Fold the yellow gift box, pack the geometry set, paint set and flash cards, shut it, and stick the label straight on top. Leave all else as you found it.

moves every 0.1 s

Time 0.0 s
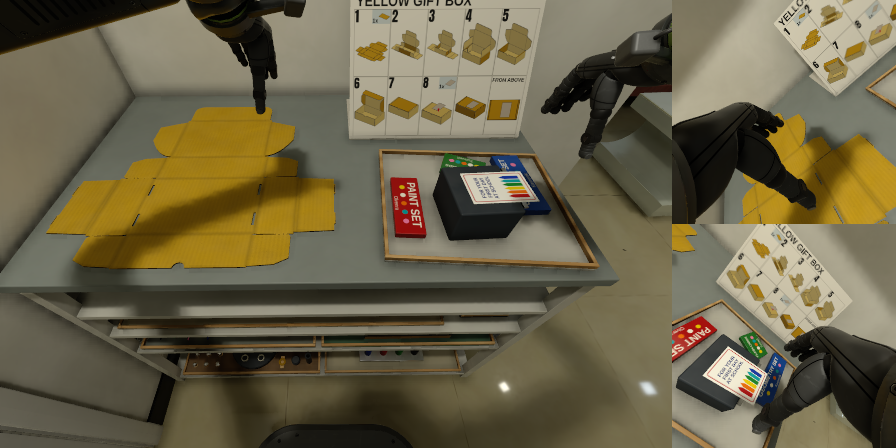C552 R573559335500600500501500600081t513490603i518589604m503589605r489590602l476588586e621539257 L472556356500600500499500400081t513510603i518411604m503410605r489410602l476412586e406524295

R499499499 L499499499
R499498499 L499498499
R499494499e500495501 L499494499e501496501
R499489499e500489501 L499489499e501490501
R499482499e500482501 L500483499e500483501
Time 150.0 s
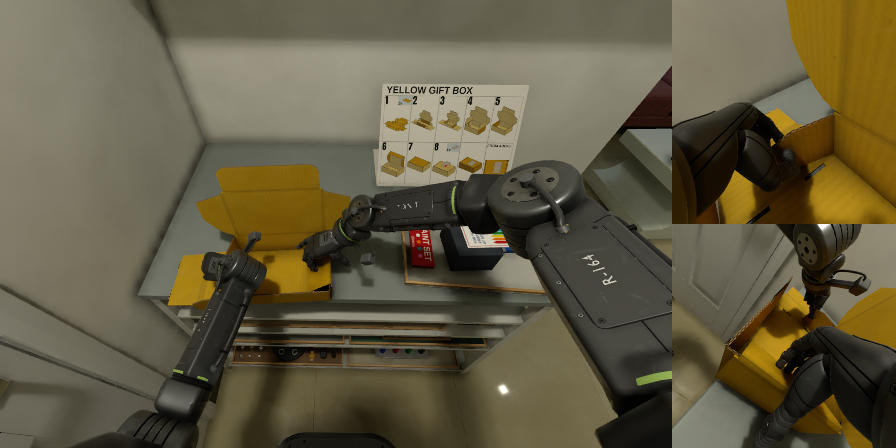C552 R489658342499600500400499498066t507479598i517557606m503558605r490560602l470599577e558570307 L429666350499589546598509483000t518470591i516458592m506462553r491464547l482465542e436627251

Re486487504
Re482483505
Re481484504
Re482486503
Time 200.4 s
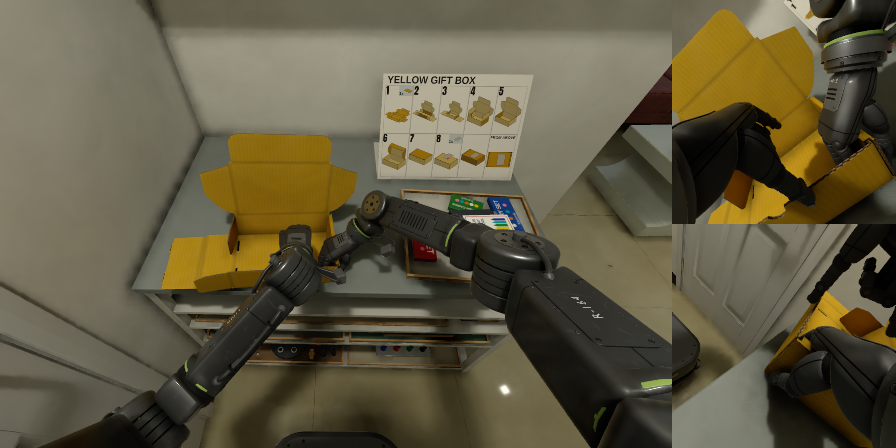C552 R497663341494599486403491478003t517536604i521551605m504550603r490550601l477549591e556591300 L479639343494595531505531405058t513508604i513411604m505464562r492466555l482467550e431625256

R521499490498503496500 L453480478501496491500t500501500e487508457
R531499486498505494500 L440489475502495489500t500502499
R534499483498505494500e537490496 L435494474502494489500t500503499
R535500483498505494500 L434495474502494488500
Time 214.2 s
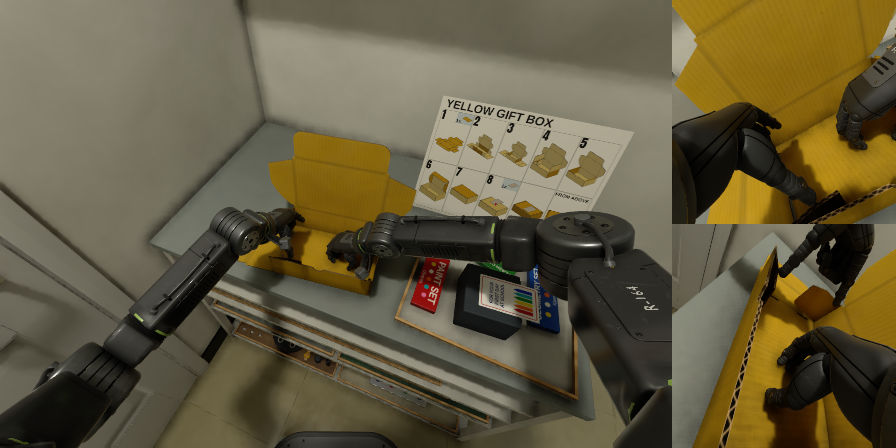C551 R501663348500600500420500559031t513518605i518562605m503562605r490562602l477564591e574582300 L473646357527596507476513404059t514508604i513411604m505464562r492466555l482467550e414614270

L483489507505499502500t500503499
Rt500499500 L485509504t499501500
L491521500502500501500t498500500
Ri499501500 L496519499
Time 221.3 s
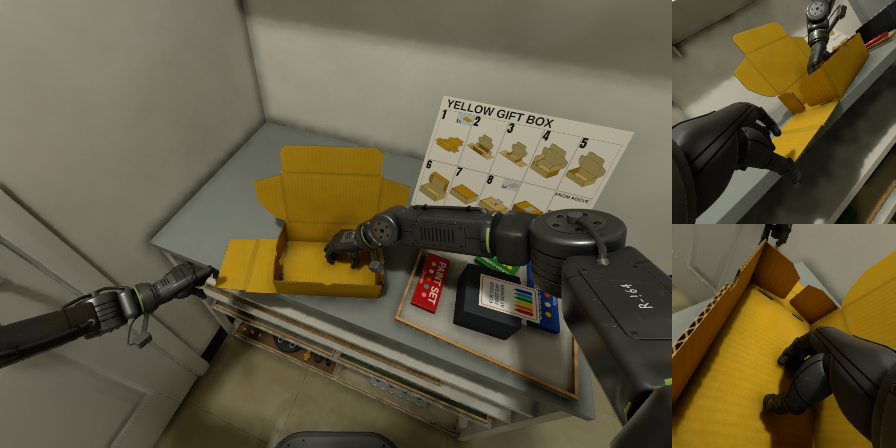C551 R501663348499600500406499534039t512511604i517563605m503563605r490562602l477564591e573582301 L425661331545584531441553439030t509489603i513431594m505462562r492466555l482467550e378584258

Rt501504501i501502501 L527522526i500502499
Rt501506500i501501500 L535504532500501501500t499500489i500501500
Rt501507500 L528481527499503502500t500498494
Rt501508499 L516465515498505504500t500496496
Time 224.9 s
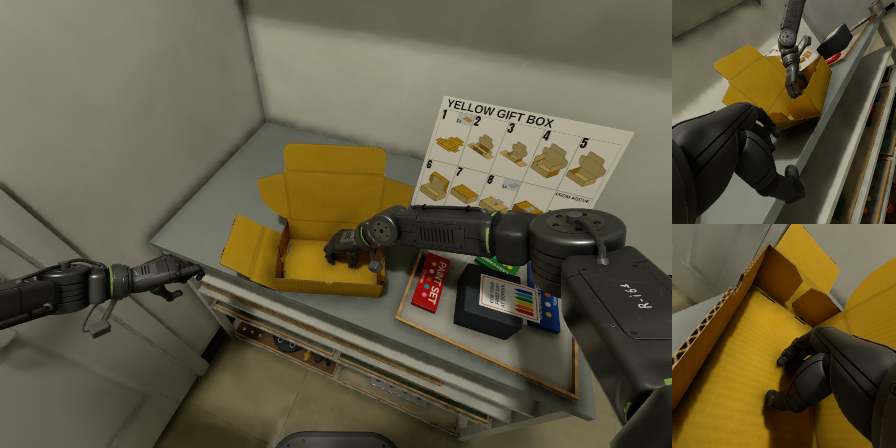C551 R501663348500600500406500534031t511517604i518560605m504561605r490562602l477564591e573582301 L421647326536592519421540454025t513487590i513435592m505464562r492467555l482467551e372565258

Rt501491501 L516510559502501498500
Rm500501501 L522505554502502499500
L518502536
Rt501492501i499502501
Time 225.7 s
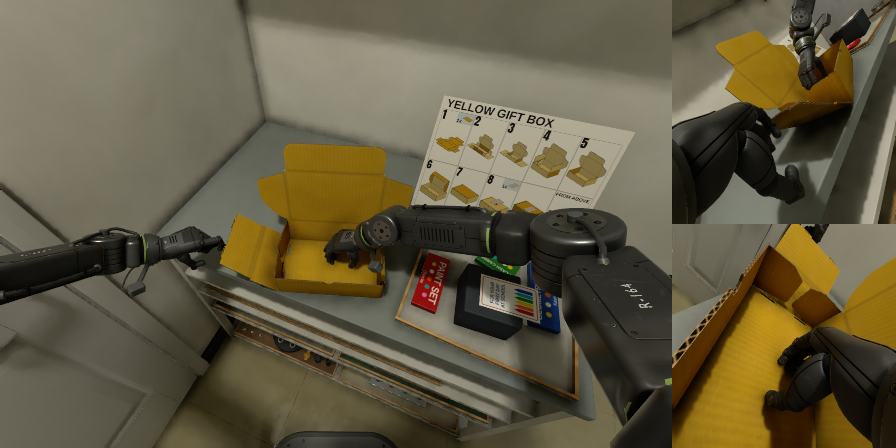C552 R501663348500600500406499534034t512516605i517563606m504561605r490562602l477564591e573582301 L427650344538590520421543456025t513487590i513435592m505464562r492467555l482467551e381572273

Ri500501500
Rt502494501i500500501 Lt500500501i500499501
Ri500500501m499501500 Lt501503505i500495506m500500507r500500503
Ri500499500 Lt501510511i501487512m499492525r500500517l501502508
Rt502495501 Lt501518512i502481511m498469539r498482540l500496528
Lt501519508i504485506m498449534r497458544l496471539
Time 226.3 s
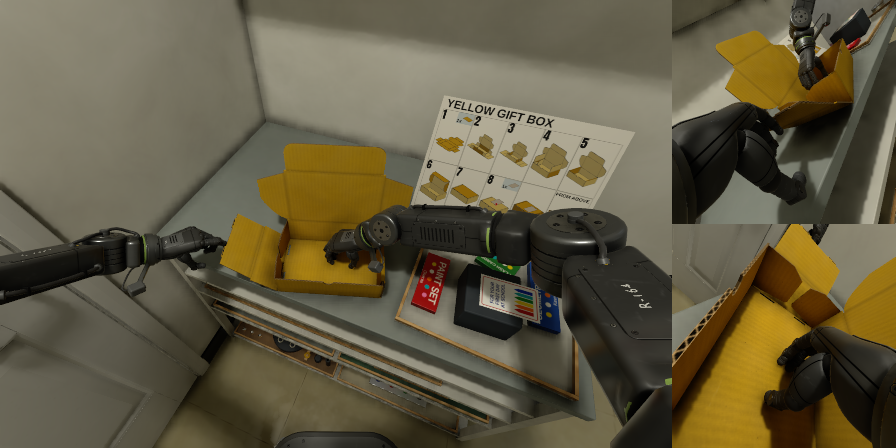C552 R501663348500600500406499534034t512515605i518562606m503562605r490562602l477564591e573582301 L427650344538590520421543456045t514496601i514421603m504456588r491467574l483470561e381572273

Rt502496501m501499500 Lt499514503m499461519r497449529l492447527
Li503496500m500476503r500459508l494454510
Rt502496500 Lt498502499m500490499r501482499l498474497
Rt502496500 Lr501491498l501491496
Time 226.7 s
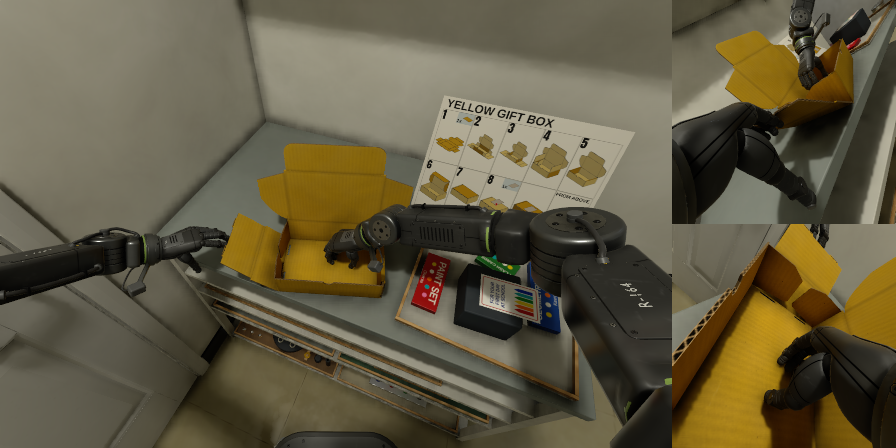C552 R501663348500600500406500534034t512516605i518563606m504561605r490562602l477564591e573582301 L427650344538590520421543456081t513510603i518411604m503414605r489414603l476418589e381572273

Rt502497500i500498499 Ll501494497
Lt500501500
hold
Rt502498500i500499500m499500500
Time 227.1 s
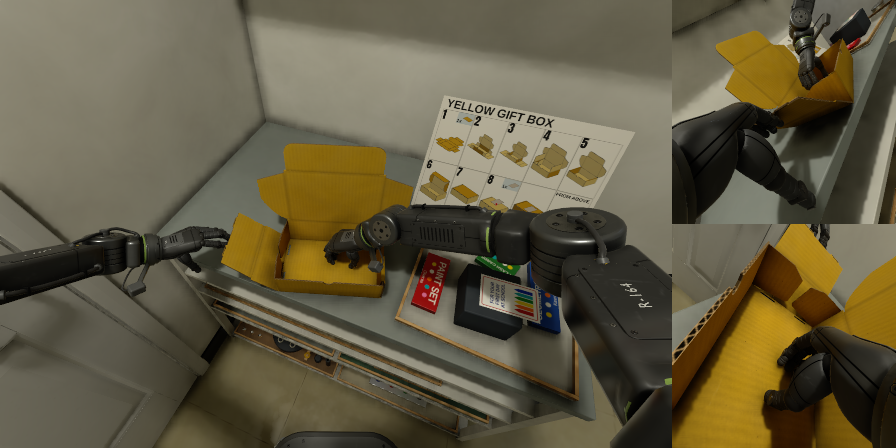C552 R501663348500600500406500534033t513516605i518561605m504562605r490562602l477564591e573582301 L427650344538590520421543456081t513511603i518411604m503411605r490410602l477413586e381572273

Lt500495501i500501500m500502500r500501500l500501501
Lt500489501i500506501m500507500r500507500l500505503
Ri500501501 Lt500489501i500511501m500513500r500512500l500509504
Rt502499501 Lt500487500i500514500m500513500r500512500l500509504
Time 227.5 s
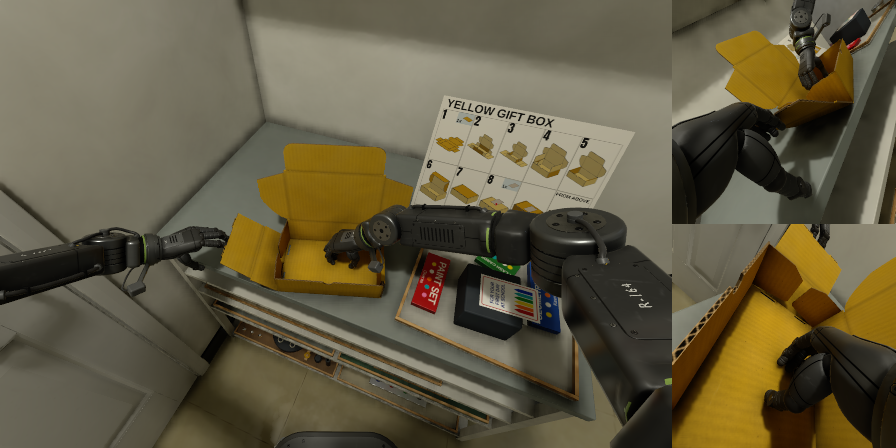C552 R501663348500600500406500534033t513516604i518561605m503561605r490562602l477564591e573582301 L427650344538590520421543456067t513500605i518420605m503421605r490419602l477419589e381572273

Lt500495500i500512500m500511500r500511500l500508503
Lt500495500i500505500m500505500r500505500l500506502
Rt502499501 Lt500492500i500504500r500504500
Lt500498500i500501500r500501500
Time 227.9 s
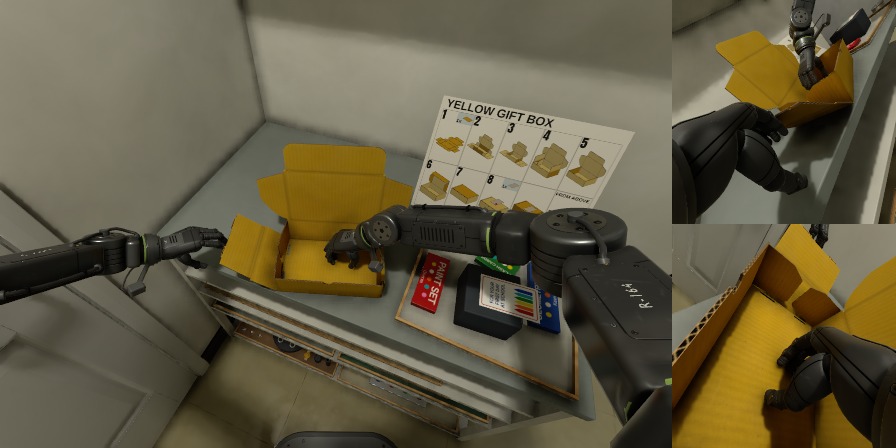C552 R501663348500600500406500534032t513516605i518561605m503562605r490562602l477564591e573582301 L427650344538590520421543456051t513491605i518429605m503428605r490427602l477426592e381572273

Lm500501500r500501500
Rt502499500i500501500 L509495505500502500500t500502500r500501500
L520489511500504499500e508494515
Rt502500500 L531482513501508498500
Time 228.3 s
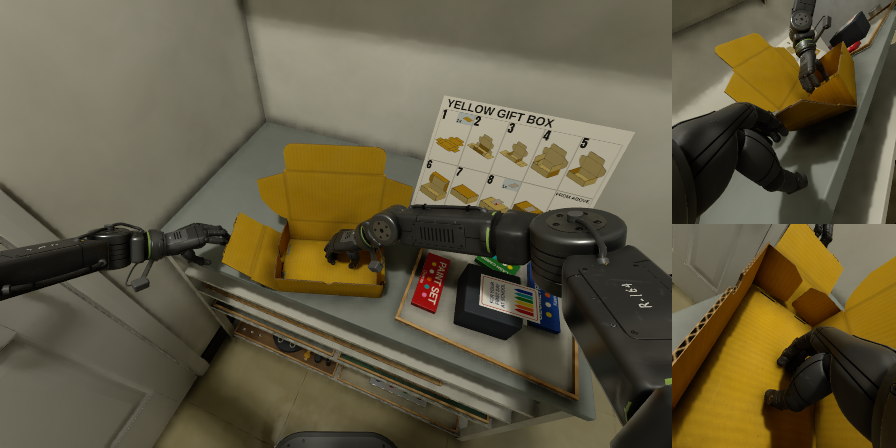C552 R501663348500600500406500534032t513516604i518561605m503561605r490562602l477564591e573582301 L431648346539590519420543459052t513493605i518429605m503428605r490428602l477427592e382572275

Rm501500500 L537478509501511497500
L539476504502514496500
L540475501502515495500
L541479500502514496500
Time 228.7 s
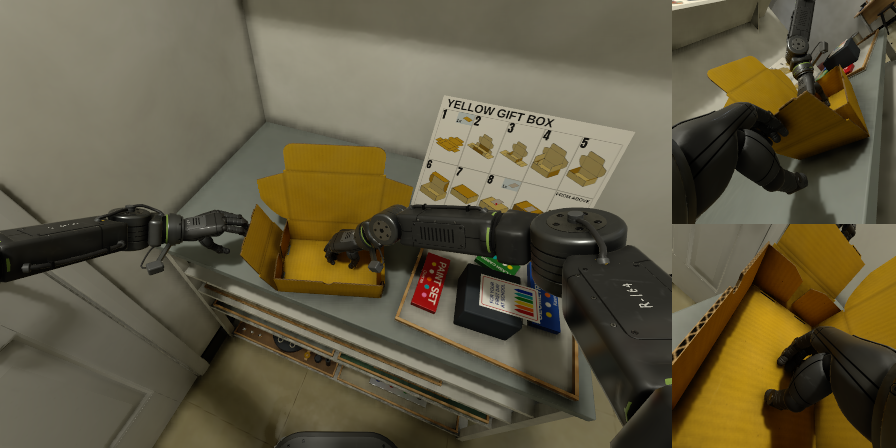C552 R501663348500600500406500534032t513516604i518561605m504561605r490562602l477564591e573582301 L443640348545588515417548472051t513493605i518429605m503429605r490428602l477427592e385569281

L542484500501513498500
Rt502501501i499501501 L543493500500511500500
L543501500499510503500
L538510500498509506500
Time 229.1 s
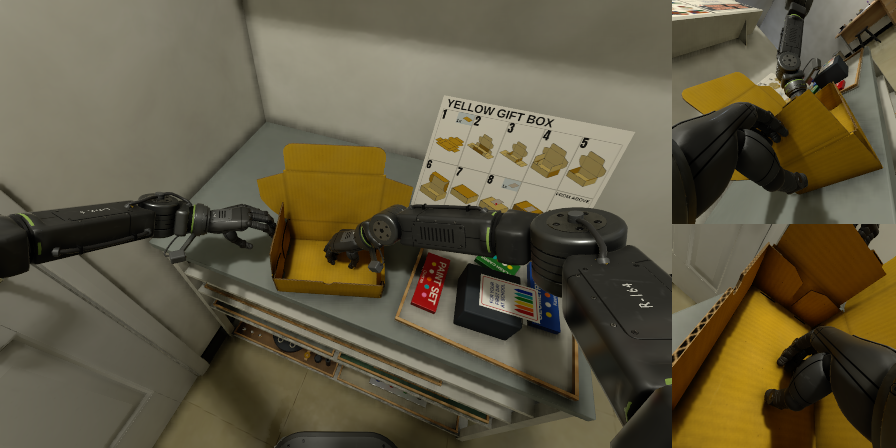C552 R501663348500600500406500534032t513517605i518561606m504561605r490562602l477564591e573582301 L456637348547588510414548482051t513493605i518429605m503429605r490428602l477427592e390568287

Ri500502500 L530517501498510510500
Rt502501500 L522521503499512512500
L516523503499514514500
L510519503499511512500
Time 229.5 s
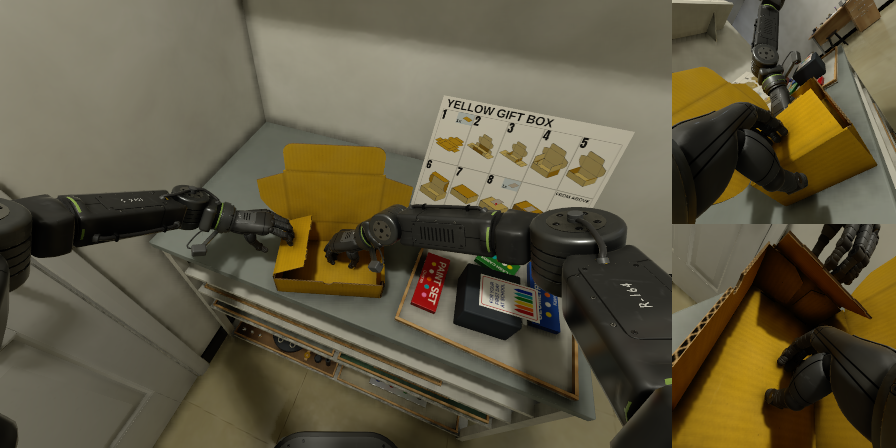C552 R501663348500600500406500534032t513517605i518562605m504561605r490562602l477564591e573582301 L464644348537593502408537493052t513493605i518427605m503429605r490428602l477427592e399568295

L505511502500507508500
hold
R501508498 L500502500
L500502500500500500500
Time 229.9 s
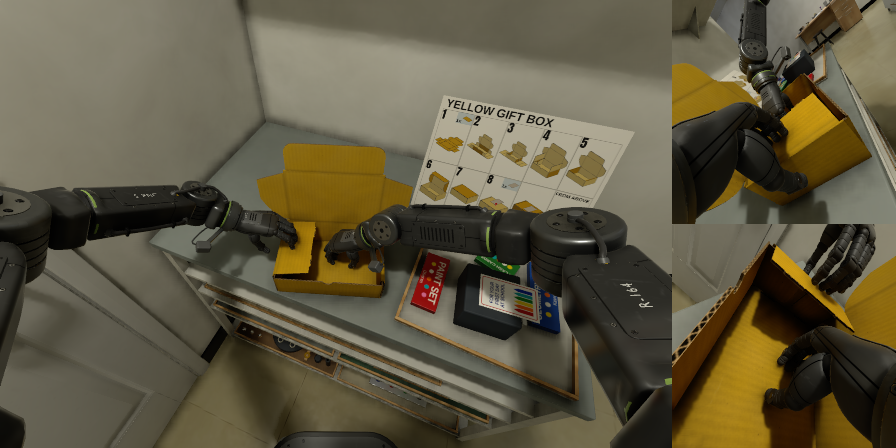C552 R501663348500600500406500534032t513517605i518562605m504561605r490562602l477564591e572582301 L464646348531595500405531499052t513493605i518429605m503428605r490428602l477427592e403568298

Lm500501501
Ri499500500
hold
Lm501501501
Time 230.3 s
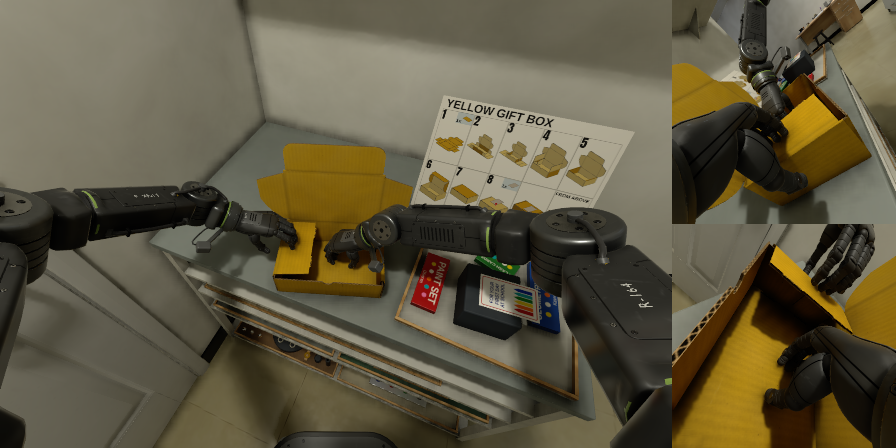C552 R501663348500600500406500534032t513517605i517562605m504561605r490562602l477564591e572582301 L465646348532595500405532499052t513493605i518429605m503428605r490428602l477427592e403568298

Rt502500500
L502504500500501502500
L505510501500504504500
Rm499500500 L507516501500505506500
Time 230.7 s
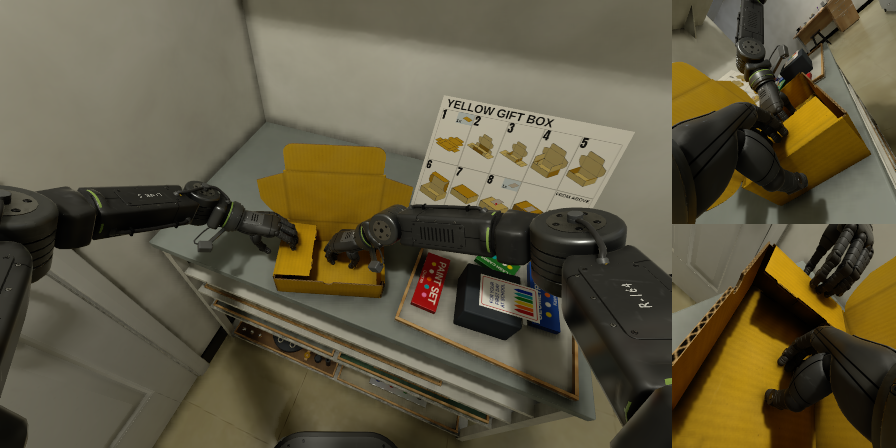C552 R501663348500600500406500534032t513517604i517562605m504561605r490562602l477564591e573582301 L465648349530595500405530501051t513493605i518429605m504430605r490428602l477427592e404569298

Ri500500501 L507520501500504506500
Rt502501500 L504521500500502507500
L500520500500500508500
L494518500500500511500m499502500
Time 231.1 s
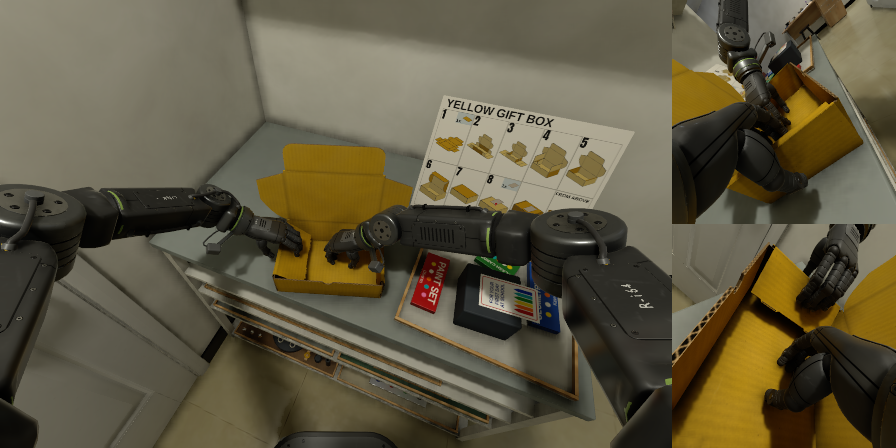C552 R501663348499600500406499534032t513517604i517561606m503561605r490562602l477564591e572582301 L466653349524597499403524504052t513493605i518428605m504428606r490428602l477427592e409571301

L490517500500500513500
L490512501500500511500
Li500501500m500502499
Ri501500500
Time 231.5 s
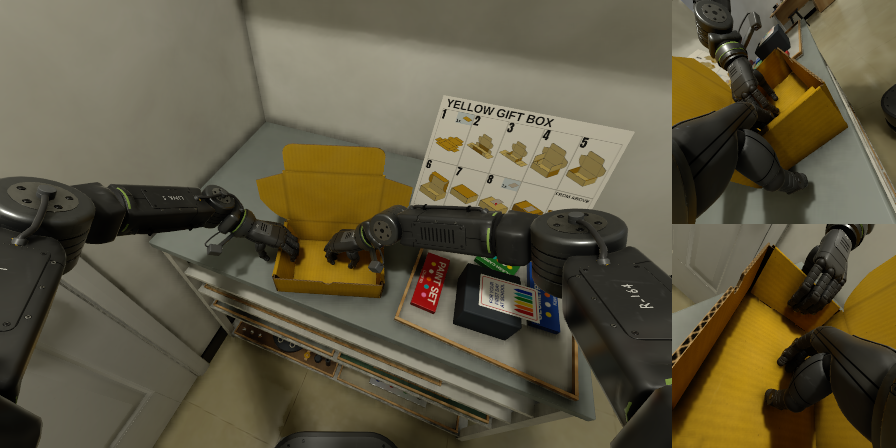C552 R501663348499600500406499534032t513517604i517561606m503561605r490562602l477564591e572582301 L463658349512599499401512504052t513493605i518428605m503428605r490428602l477427592e411570302

hold
L499501500m500502500r499501500
Rt501501501 Li500502501
Lt500497500i500501500m500501500r499500500l500503500
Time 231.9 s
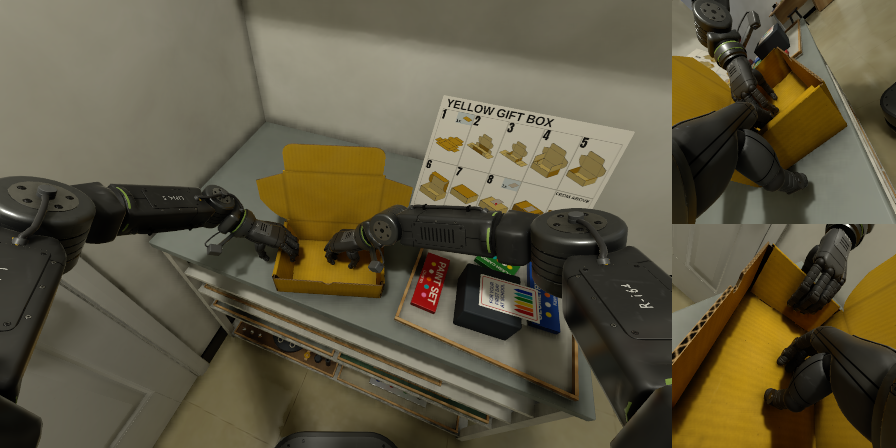C552 R501663348499600500406499534032t513517604i518562605m503561605r490562602l477564591e572582301 L463658349511599499401511504052t513493605i518428606m503428605r489428602l477427592e411570302

L500501501500502501500t500495500m500500501l500504500
L500501501500505501500i500499500m500500501r501500500l500504500
Rt500501500i499499500 L500502502500507502500t500495500m500501500l500504500
L501502502500507501500t500496500m500501499l500499500
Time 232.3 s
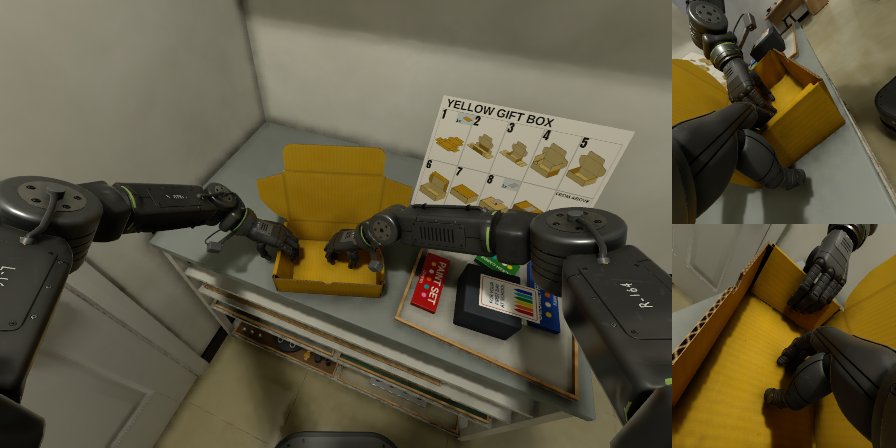C552 R501663348500600500406500534032t513517605i518562605m503561605r490562602l477564591e572582301 L463658349510599499401510510047t513487605i518427606m503428606r490428602l477432592e413570303

L501502502501507501500t500496500
L501502502500507501500t500496500i500499500
L501501502500508502500
L501502503500507502500t500497500m500500501
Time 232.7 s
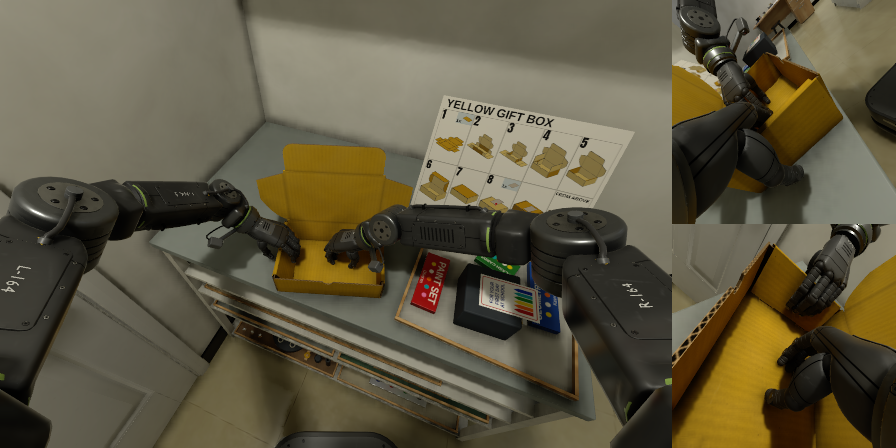C552 R501663348500600500406500534032t513517605i517562605m503561605r490562602l477564591e572582301 L463659350509600498402509517044t513483605i518426606m503427605r490428602l477429592e416571304

Rt500501500 L500503502t500497500
L500504501t500497500i500499500
Ri500499500 L500504500t499497500
L500504500t499497500m500501500
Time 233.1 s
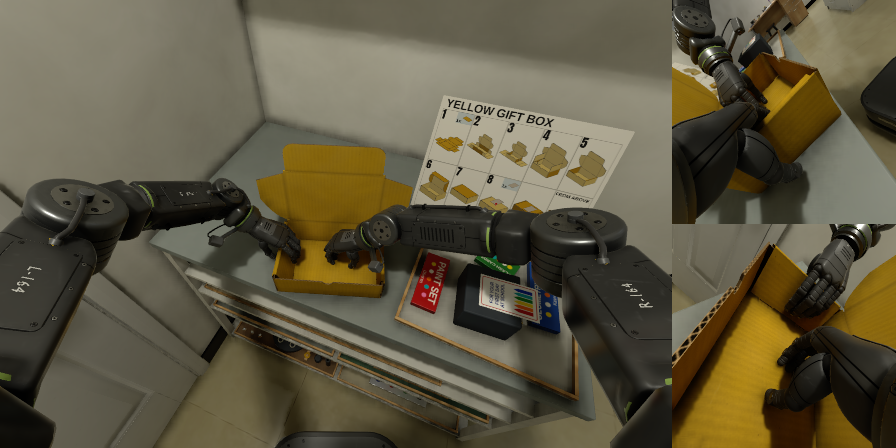C552 R501663348500600500406500534032t513517604i517562605m503561605r490562602l477564591e572582301 L463660350508600498403508521042t513480605i518424605m503426606r490428602l477429592e419573304

Lt500497500m500500499
Lt500497500
Lt500497500
L500501500t500497500
L500505499t500497500
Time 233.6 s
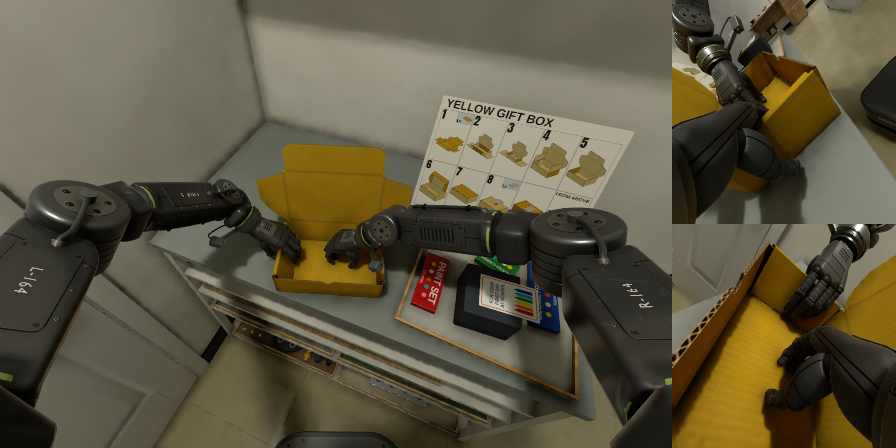C552 R501663348500600500406500534032t513517604i517562605m503561605r490562602l477564591e572582301 L463660350508600498403508521038t513475605i518424605m503425605r490428602l477429592e419573304

L500509499
L500512499t500498500
L500513500t500497500
hold
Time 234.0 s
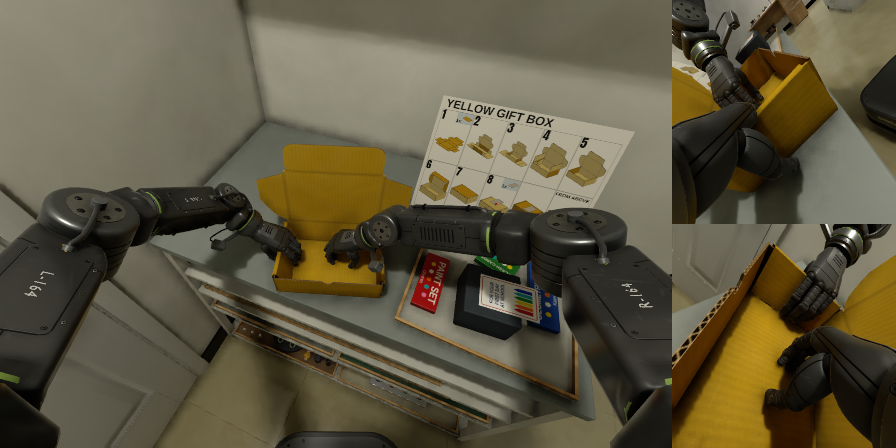C551 R501663348500600500406500534032t513517604i517562605m503561605r490562602l477564591e572582301 L463663351508600498403509521035t513472605i518424605m503426605r490428602l477429592e421576304

L499507500t500497500
Ri501498500 Lt500497500
Lt500497500
Lt500497500
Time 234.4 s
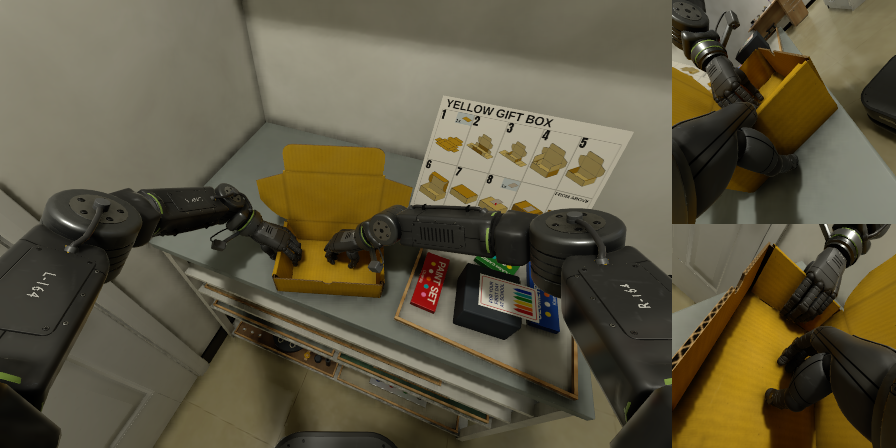C551 R501663348500600500406500534031t513517604i518562605m503561605r490562602l477564591e572582301 L463663351509600498403509521032t513469605i518424605m503426605r490428602l477429592e421577304

Lt500497500
Rt500501501 Lt500497500
Lt500497500
Lt500496500
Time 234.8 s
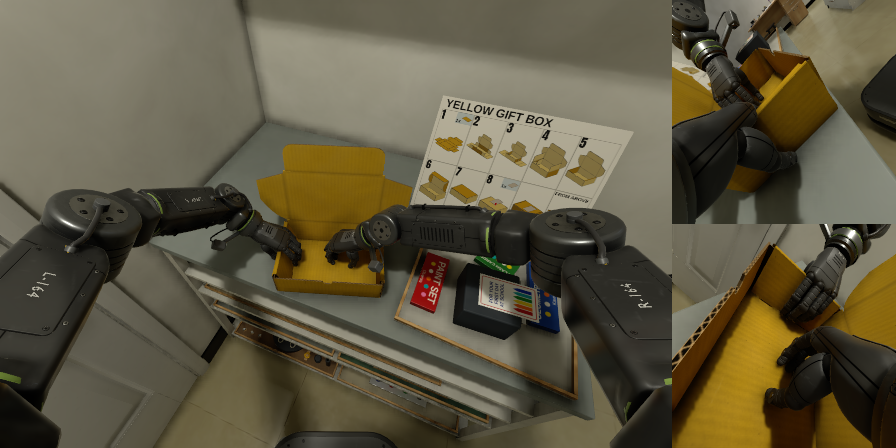C551 R501663348500600500406500534031t513518605i518561605m503561605r490562602l477564591e572582301 L463663351509600498403509521029t513466605i518424605m503426605r490428602l477429592e421577305

Ri500498500 L499508499t500496498i500503500m500502500l500499500
L499510499t502483492i499511500m500506500r500503500l501500500
Rt500499500 L499511499t504470480i499521499m500511499r500505500l500501500
L499513499t506463471i499526497m500514498r500507500l500502500
